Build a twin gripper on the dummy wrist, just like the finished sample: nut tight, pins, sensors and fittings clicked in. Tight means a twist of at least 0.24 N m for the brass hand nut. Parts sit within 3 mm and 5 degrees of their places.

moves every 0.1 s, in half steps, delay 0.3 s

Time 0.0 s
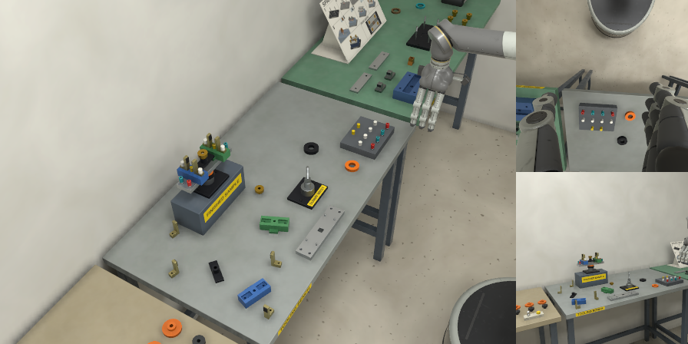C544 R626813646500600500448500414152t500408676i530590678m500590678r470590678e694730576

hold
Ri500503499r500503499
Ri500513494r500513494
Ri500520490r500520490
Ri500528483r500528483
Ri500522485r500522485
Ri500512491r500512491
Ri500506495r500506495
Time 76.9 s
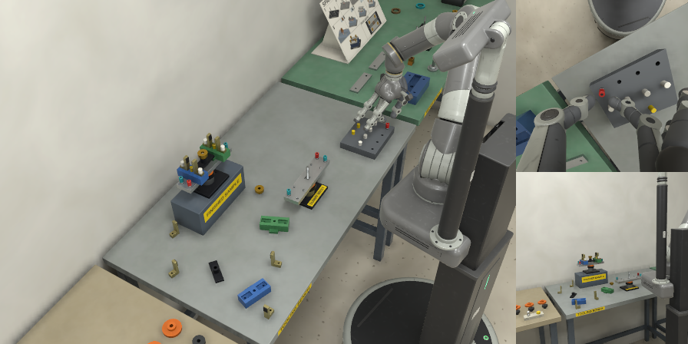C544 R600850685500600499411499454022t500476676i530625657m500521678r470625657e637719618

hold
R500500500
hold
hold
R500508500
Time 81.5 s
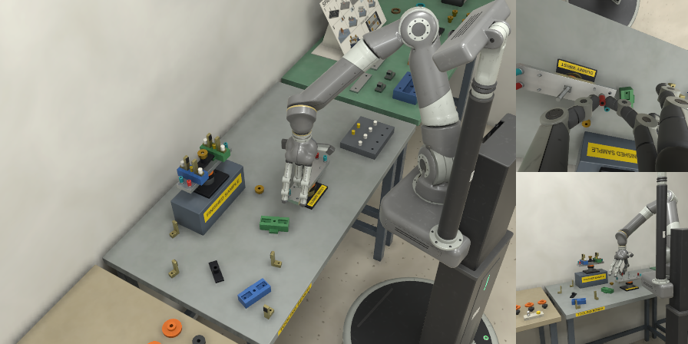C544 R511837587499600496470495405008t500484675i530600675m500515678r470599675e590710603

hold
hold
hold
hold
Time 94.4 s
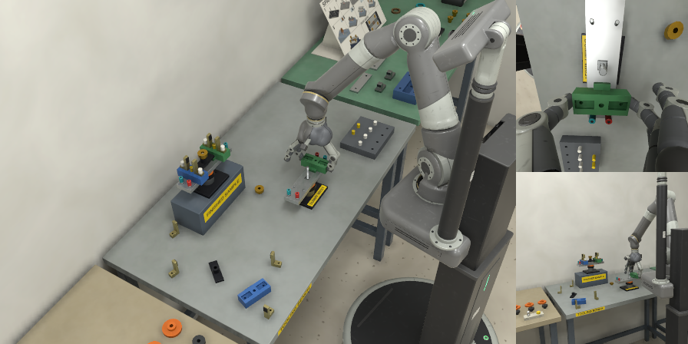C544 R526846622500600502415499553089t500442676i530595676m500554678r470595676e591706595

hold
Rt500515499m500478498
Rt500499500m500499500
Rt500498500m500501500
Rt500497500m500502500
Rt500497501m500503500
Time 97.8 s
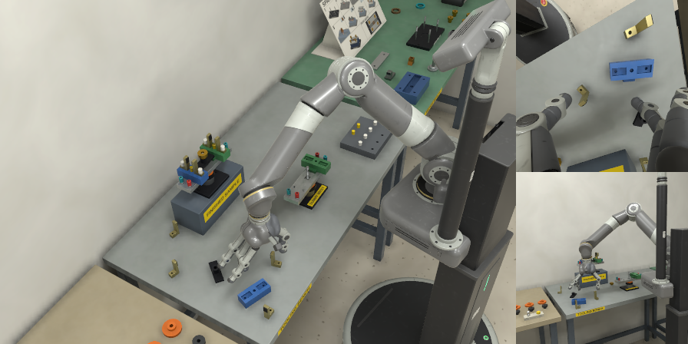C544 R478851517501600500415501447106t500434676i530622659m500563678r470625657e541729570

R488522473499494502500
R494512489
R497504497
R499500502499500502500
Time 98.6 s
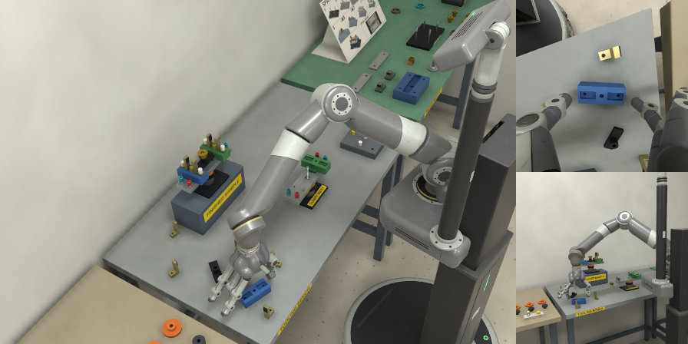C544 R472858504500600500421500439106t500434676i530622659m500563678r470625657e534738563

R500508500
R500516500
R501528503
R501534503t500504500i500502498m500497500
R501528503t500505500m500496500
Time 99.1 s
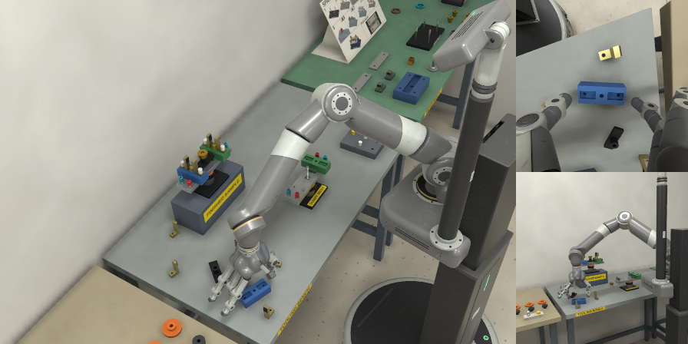C544 R472859504500600500421500439106t500434676i530622659m500563678r470625657e533738563

R500516500m500496500
R501508498m500496500
Rt500502500m500496500
Rt500502500m500495500
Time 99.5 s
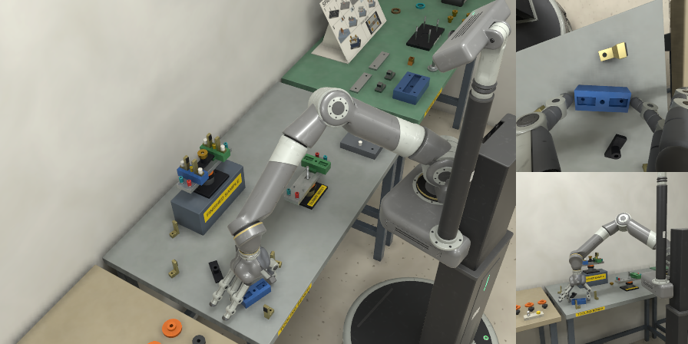C544 R472865505500600500421500439102t500436676i530622660m500561678r470625657e531741562

Rt500503500m500495500
Rt500503500m500501500
Rt500499500m500500499
Rt500508500i500501499m500485499r500497503
Rt500518499i500498502m500470497r500493506
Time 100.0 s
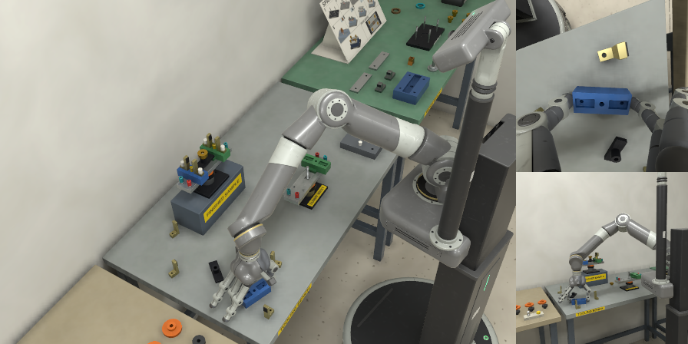C544 R472866504500600500421500439094t500440676i530621660m500557678r470625657e531742562

R502496501t500527497i500494505m500459493r500493506
R503486503t500527497i500492506r500492506
R504470511500502500500t500530496i500492506m500459491r500492506
R511450529500510500500i500493505r500492506
R519432550500518500500i500493504r500492505
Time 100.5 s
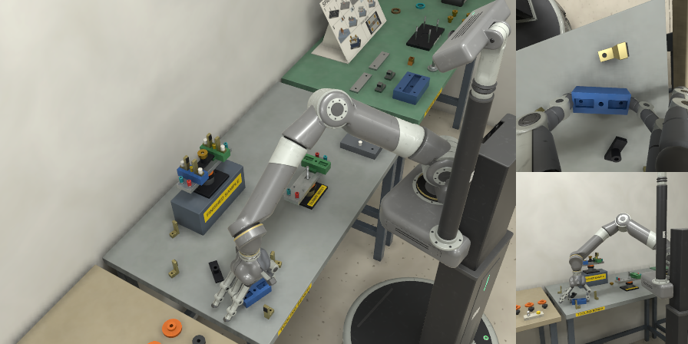C544 R472865505500600500421500439089t500441676i530616664m500554678r470618663e531741562

R529426572500526500500t500528497i500494504r500492505e552438549
R536430586500532500500i500495503r500492505
R539438596501536498500i500494503r500492505
R540446597501538498500i500496502r500493504
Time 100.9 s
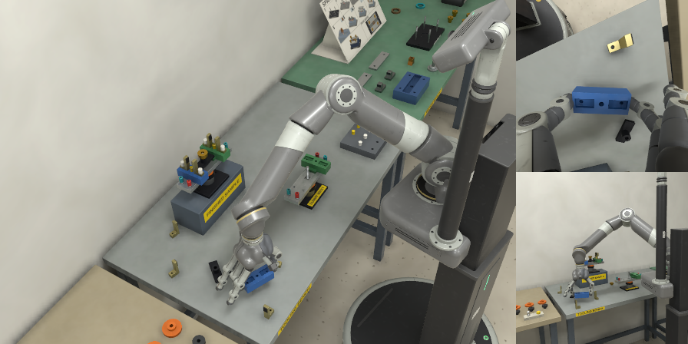C544 R476852515499600500413500450089t500442676i530607671m500554678r470607670e540730569

R540454597499540497500i500496502r500496502
R539458600499542497500i500496502
R541464601501544498500r500498500
R542468602501544498500
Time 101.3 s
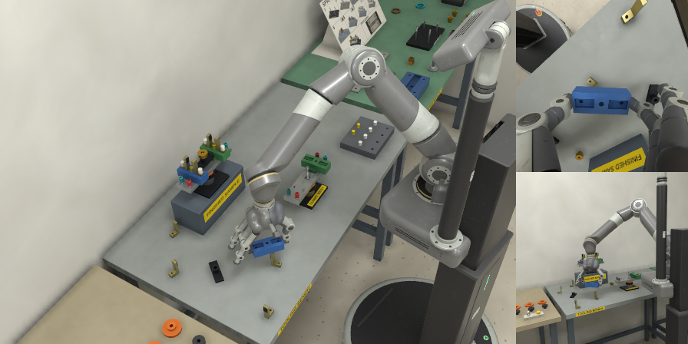C544 R485840536499600500403499476089t500442676i530602673m500554678r470599675e557717578

R542472602501544498500i500497501r500497501
R542478604501542498500
R543484605501540498500
R544492607501540498500i500498501r500498501
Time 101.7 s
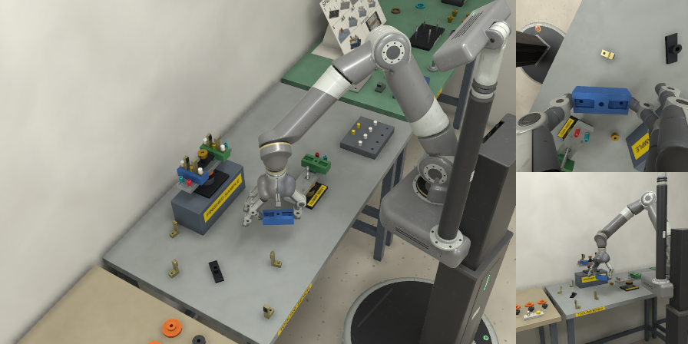C544 R495833558499600500401499510089t500442676i530598675m500554678r470597675e573707581

R543504606501536498500
R541516601501530498500e523498521
R534528581501524498500
R524538559502518501500
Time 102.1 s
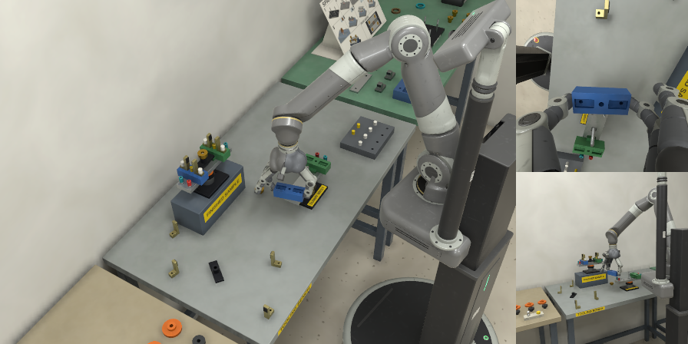C544 R504832582500600500408500539089t500441676i530595676m500554678r470595676e584703582

R514536532502510501500
R507524514501506498500
R502510505
hold
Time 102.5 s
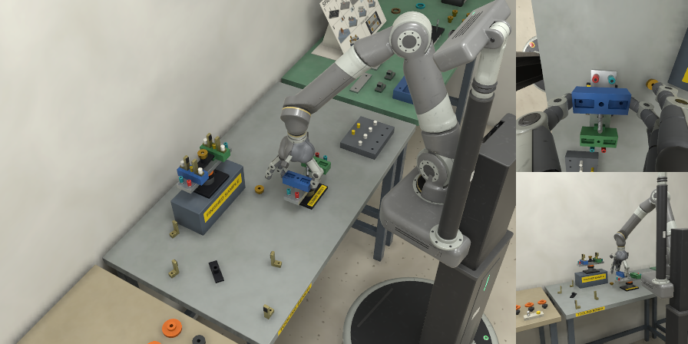C544 R510840595500600500415500552089t500441676i530594677m500554678r470595676e584705587

hold
hold
hold
hold
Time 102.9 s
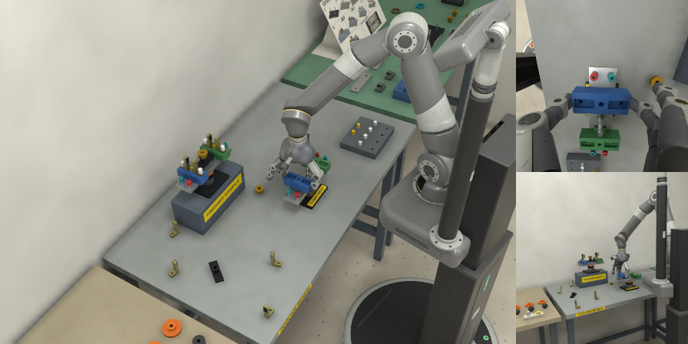C544 R510841596500600500415500553089t500441676i530594677m500554678r470595676e583706588

hold
R500502500501500503500
R500504500
R500506500
R500508500
R500506500
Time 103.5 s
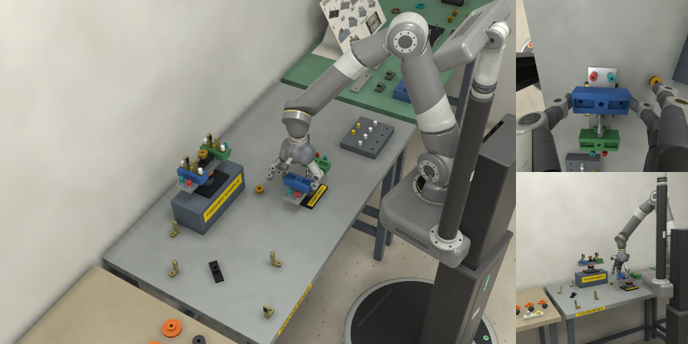C544 R510842596499600501415499553089t500441676i530594677m500554678r470595676e583706588

R500504500
R500504500
R500504500
R502504501
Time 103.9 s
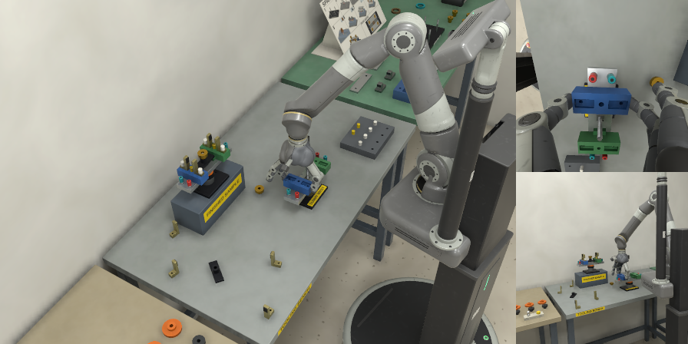C544 R510844596499600500415499553089t500441676i530594677m500554678r470595676e582706589

R502504501
R500502500
R500502500
R500502500
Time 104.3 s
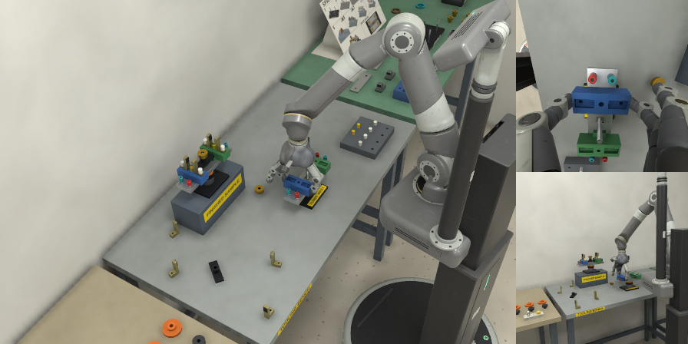C544 R510845596499600500415499553089t500441676i530594677m500554678r470595676e581707590

R500502500
hold
hold
Rt500522498m500468495
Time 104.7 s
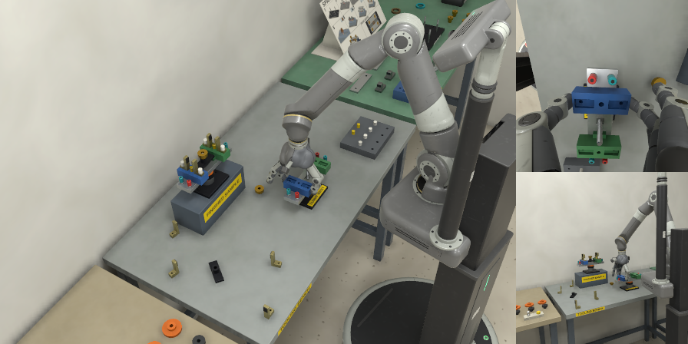C544 R510846596499600500415499553089t500441676i530594677m500554678r470595676e581707590

Rt500507500m500489500
Rt500499500m500501500
Rt500498500m500502500
Rt500497501m500503500
Rt500496501m500503500
Rt500487501i500515492m500514500r500515492
Rt500488500i500522487m500512500r500517491
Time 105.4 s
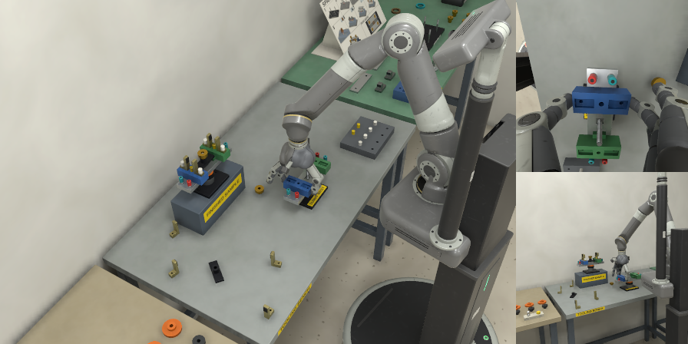C544 R510846596499600501415499553094t500439676i530594677m500557678r470595676e581707590

Rt500492499i500523486r500517490
R500492500t500498499i500516489r500516489
R501482498t500499499i500511491m500500499r500515489
R499472497500502500500t500504500m500491500
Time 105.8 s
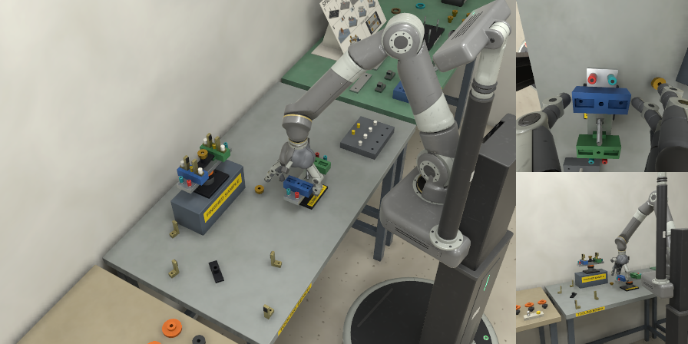C544 R510846596499600501415499553114t500430677i530606671m500567678r470606671e581707590

R494468493500504500500t500510499m500488500
R482470481500512500500t500512499m500487500
R467474466500522500500t500510500m500488500
R450482454500532500500t500507500m500488500
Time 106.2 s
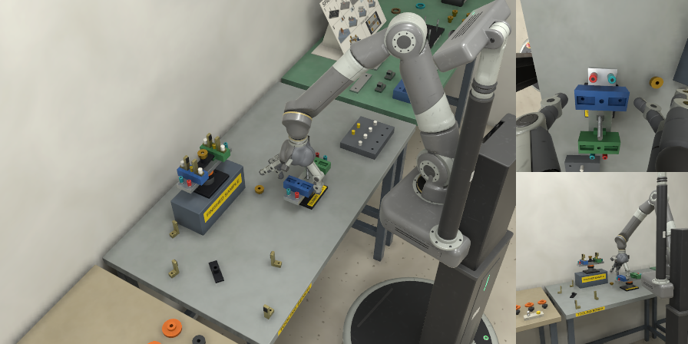C544 R510842596499600501416499554117t500427676i530622659m500567678r470623659e583706588

R444490444500540500500t500506500m500488500
R441496441500546500500t500507500m500488500
R443502442500550500500t500509500m500488500
R444504443500550500500t500510500m500488500
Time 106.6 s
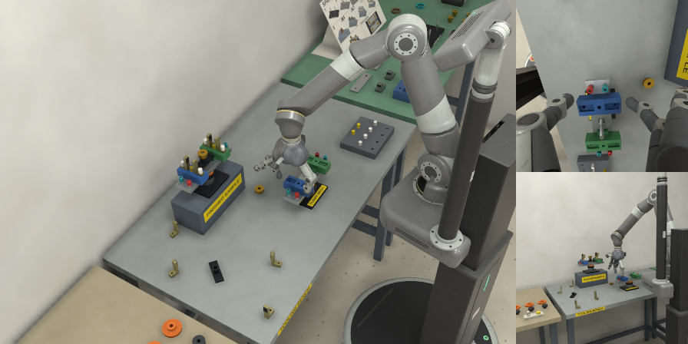C544 R501836587499600501428499570087t500439676i530622659m500549678r470623659e578706584

R445506445499552502500t500511500m500488500
R449508447499554502500t500512500m500495500e456522487
R451510448499554502500t500512500m500495500
R449510451499554502500t500512500m500496500
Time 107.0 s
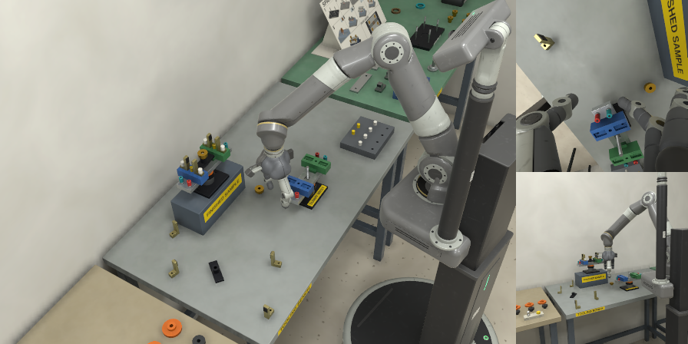C544 R488837575500600501460499592064t500449676i530622659m500535678r470623659e567710580

R450510450499556502500t500512500m500497500
R450514450499556502500t500503499i500502498m500496499
R450514450500554500500t500510497i500499500m500483495r500499501
R452516450500554500500t500502500i500503497m500499500r500502498
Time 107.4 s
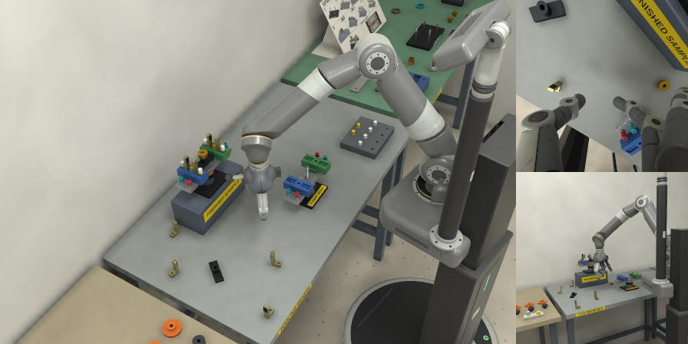C544 R477839563500600501502499600044t500462676i530622659m500529678r470623659e557716575

R450516450501554503500t500510498i500502498m500489497r500499500
R450518450501554503500t500501501i500505496m500509502r500502498
R448520449499554502500i500505496m500507502r500504496
R448524449499552502500r500505496
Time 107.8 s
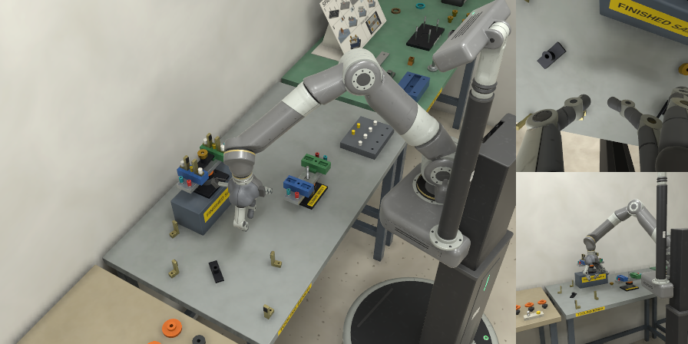C544 R466842552501600500543499590028t500469675i530619662m500520676r470622659e547723567

R447526446499550502500t500499501i500503497r500505496
R449528447499546502500
R450530450501542503500e463554466
R456532456501534503500e467552470
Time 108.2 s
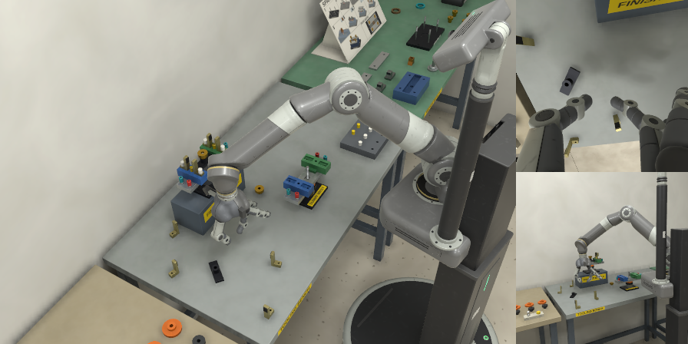C544 R454847541501600500576499565033t500470675i530624658m500527678r470623659e538732558

R466532468499526502500
R477526477499516502500
R486518487499508502500
R493510495499504502500
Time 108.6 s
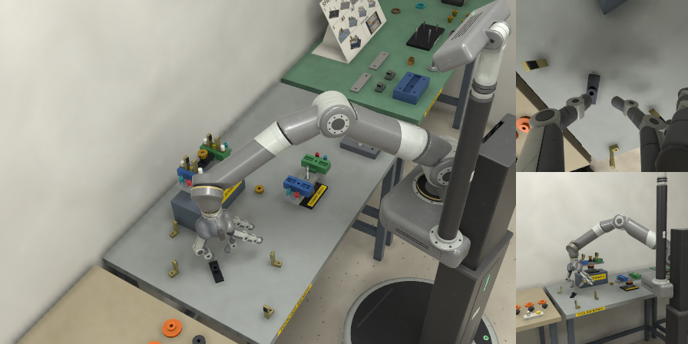C544 R444854530501600500592499540034t500470676i530624657m500527678r470623658e530744551

hold
hold
hold
hold
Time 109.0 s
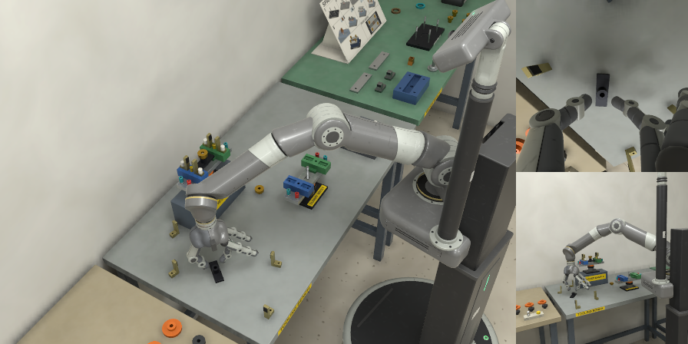C544 R441858527501600500594500534034t500470676i530624657m500527678r470623658e528747549

hold
R502500501
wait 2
R500500500
R500508500
R503516499
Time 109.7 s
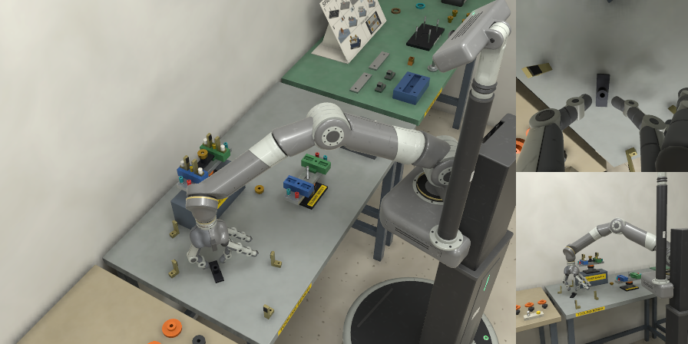C544 R441858528500600500594500534034t500470676i530624657m500527678r470623658e529747549

R503528499500502500500
R503534499t500504500m500496500
R502528501t500505500m500495500
R502516501t500505500m500495500
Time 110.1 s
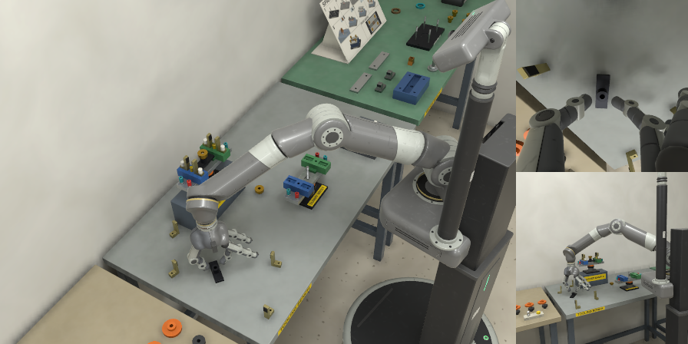C544 R442861527500600500594500533034t500470676i530624657m500527678r470623658e528749549

R500508500t500505500m500495500
Rt500505500m500495500
R500500500t500505500m500495500
Rt500503499m500494498r500501499
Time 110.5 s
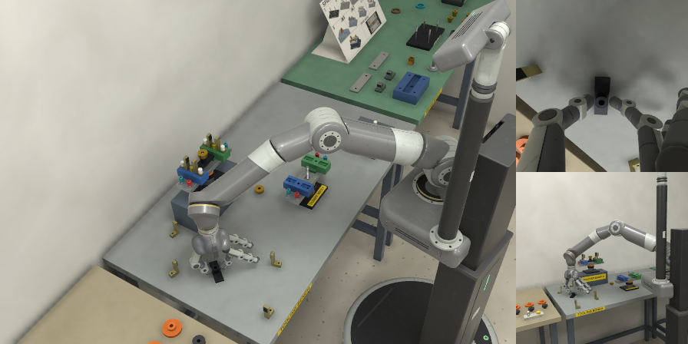C544 R442866527500600500594500533024t500475676i530624657m500522678r470623658e527751549

Rt500509496i500495505m500484493r500498501
Rt500516493i500493506m500474488r500494505
Rt500518492i500493506m500472487r500492506
Rt500519492i500492506m500472487r500493505
Rt500518493i500492506r500495503
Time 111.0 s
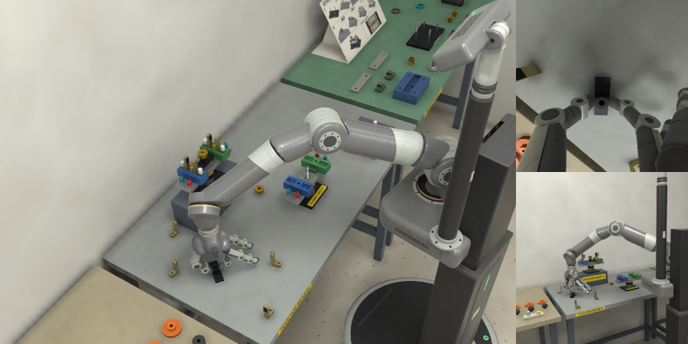C544 R442866527500600500594500533019t500477676i530622659m500519678r470620661e527751549

Ri500492506r500499501
Ri500492505
R500496500i500492505r500503498
hold
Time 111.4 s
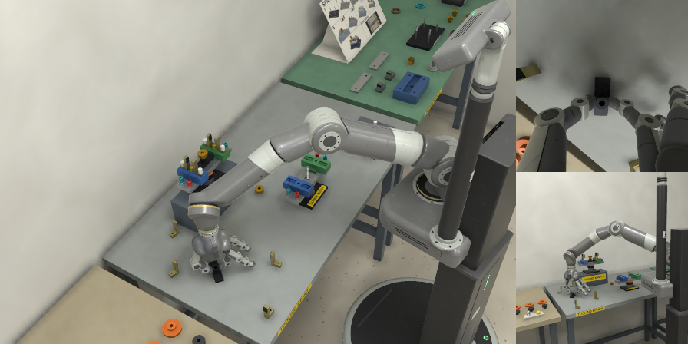C544 R442866527500600500594500533018t500478675i530614666m500519678r470607671e527751549

Ri500493504
hold
hold
R503488503t500518493i500497501m500471487r500502499
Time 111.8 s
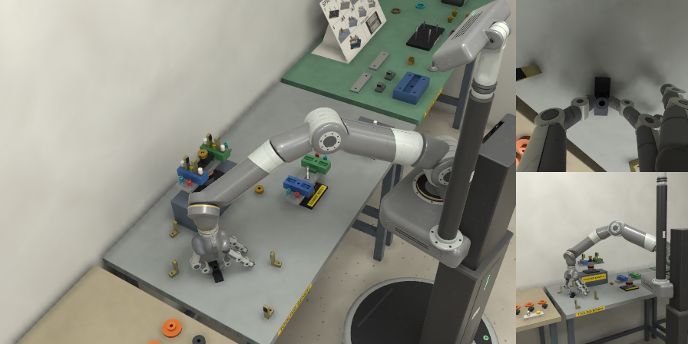C544 R442866527500600500594500533018t500478675i530604672m500519678r470607671e527751549

R506478507500496500500
R518466519500488500500i500498501m500470486
R533460534500480500500i500497501
R547454552500470500500
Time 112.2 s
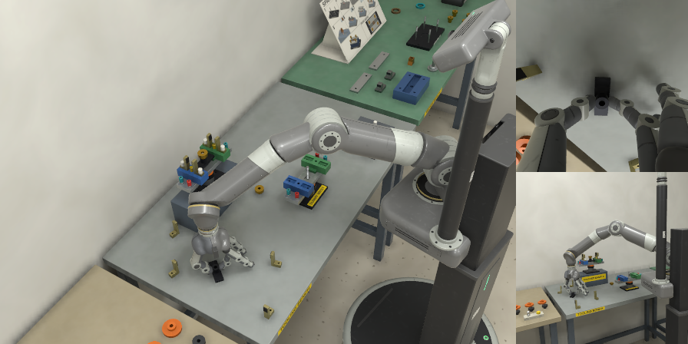C544 R442864528500600500594500533018t500478675i530599675m500519678r470607671e528749549

R558452563500460500500
R561454564500454500500
R561458564501450498500e547442556
R559460563501448498500
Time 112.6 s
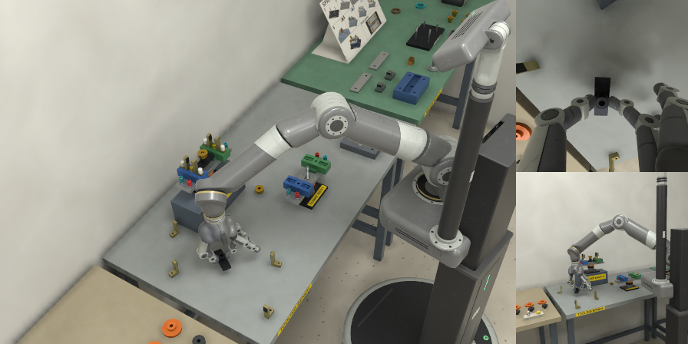C544 R450856537499600500586500551018t500478675i530595676m500519678r470608670e536735557

R557462564501446498500
R558466563501444498500
R557468560500444496500
R557468560499444497500
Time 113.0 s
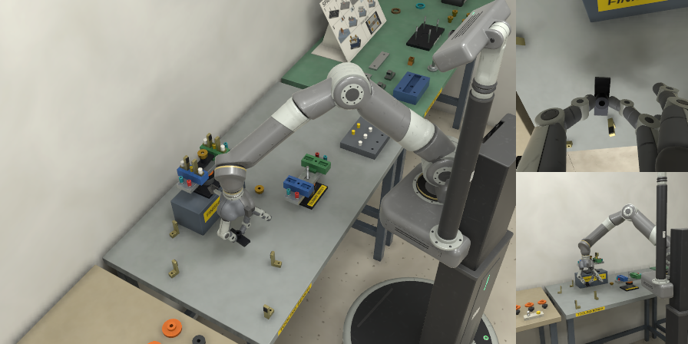C544 R463847551499600500560501580018t500478675i530595676m500519678r470608670e547722568

R557470560501444498500
R557470560501444498500
R555470559501442498500
R556472562501442498500
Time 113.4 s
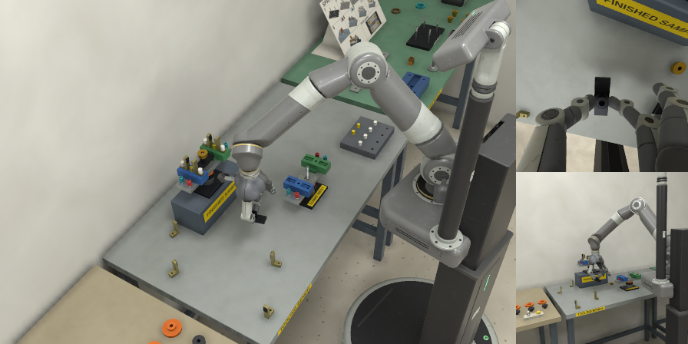C544 R476840564499600500521500598018t500478675i530595676m500519678r470608670e559714576

R558474563499444497500
R559476563499446497500
R559476563501446498500
R561476564501446498500
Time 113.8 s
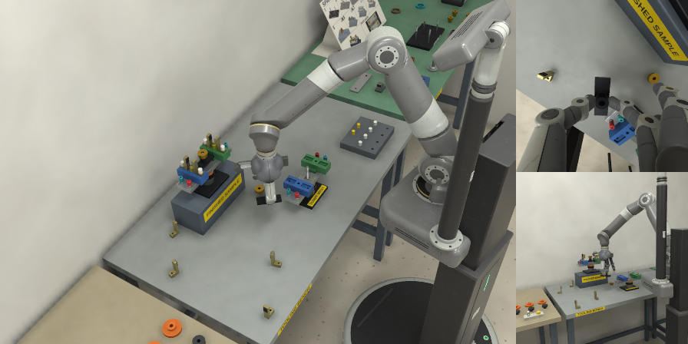C544 R489834577499600500476499597018t500478675i530595676m500519678r470608670e572708581

R564478568501448498500
R565484570501452498500e552486506
R563488570501458498500
R554496561499466497500
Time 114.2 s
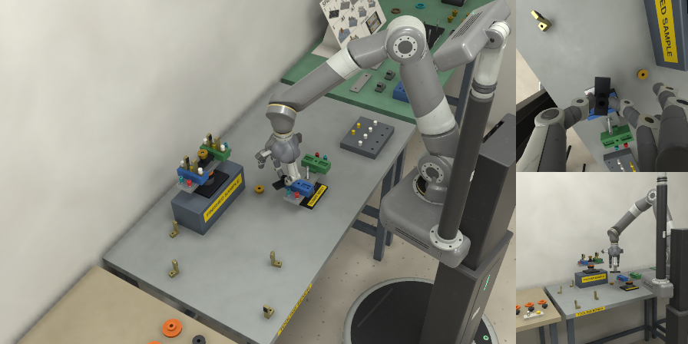C544 R502829591499600500439499579018t500478675i530595676m500519678r470608670e585703581

R543504547499476497500
R528512530501486498500
R517512516500492500500
R508508508500496500500
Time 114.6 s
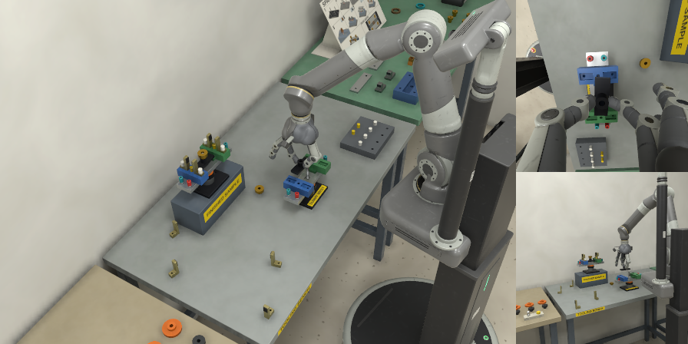C544 R515827606500600500418500558018t500478675i530595676m500519678r470608670e593701582

hold
hold
hold
hold
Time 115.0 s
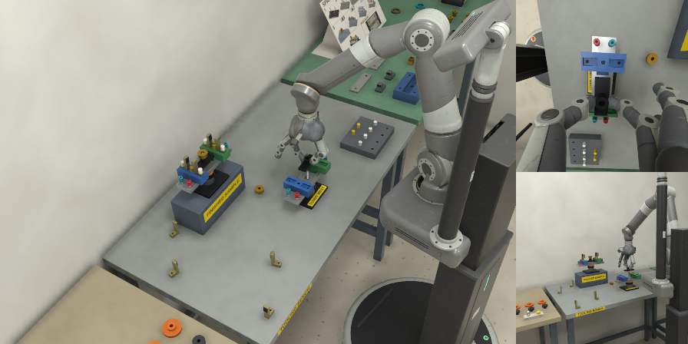C544 R519829609500600500415500553018t500478675i530595676m500519678r470608670e593701583

hold
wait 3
R501502498501500503500
R501506498502500505500
R501506498
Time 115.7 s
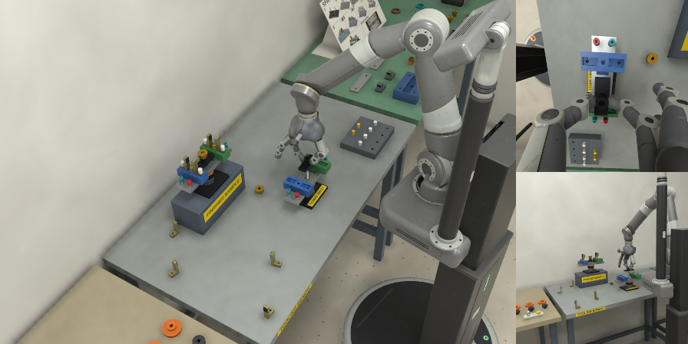C544 R518829609500600500415500553018t500478675i530595676m500519678r470608670e593701583

R502506501501500503500
R500508500
R500506500
R500508500
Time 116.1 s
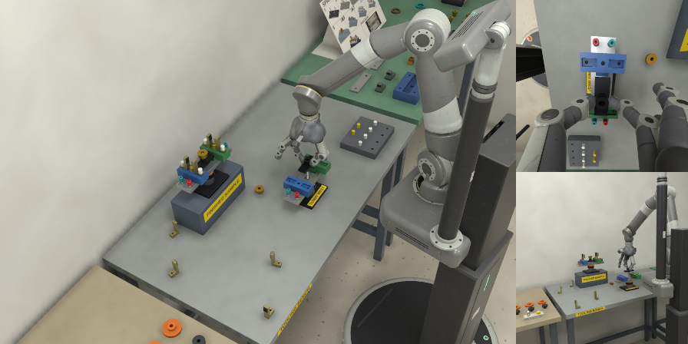C544 R518831609497600501415497553018t500478675i530595676m500519678r470608670e594701582

R500510500
R502510501
R500508500
R500508500
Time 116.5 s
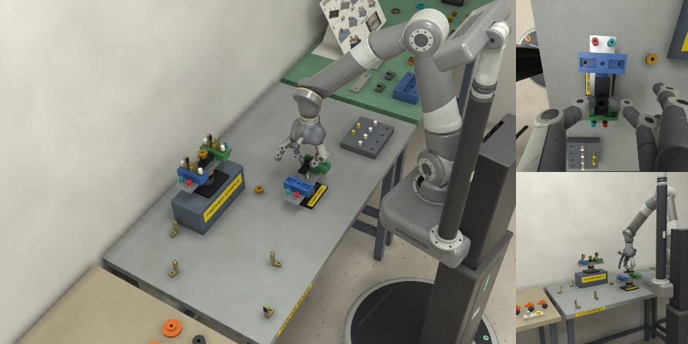C544 R518833609497600501415497553018t500478675i530595676m500519678r470608670e593701583

R500510500
R500510500
R501510498
R501510498
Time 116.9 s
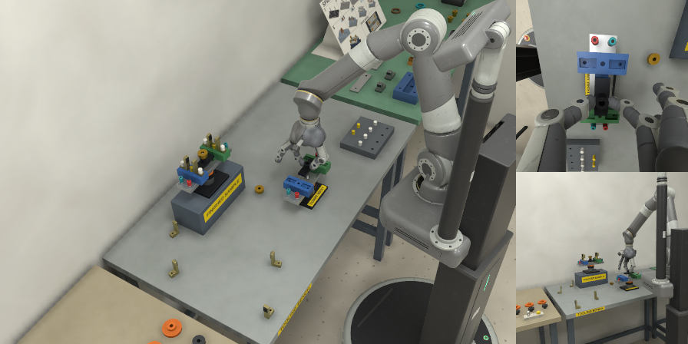C544 R518835609497600501415497553018t500478675i530595676m500519678r470608670e592702584

R500510500
R500510500
R500508500
R500508500
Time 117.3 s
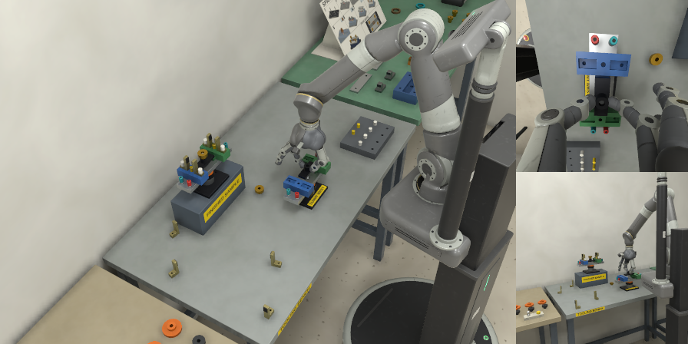C544 R518838609497600501415497553018t500478675i530595676m500519678r470608670e591703586

R500510500
R500510500
R500510500
R500508500
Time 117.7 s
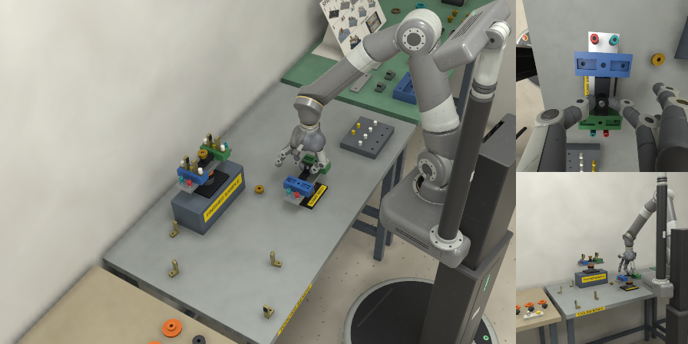C544 R518840609497600501415497553018t500478675i530595676m500519678r470608670e589703587

R500508500
hold
hold
hold
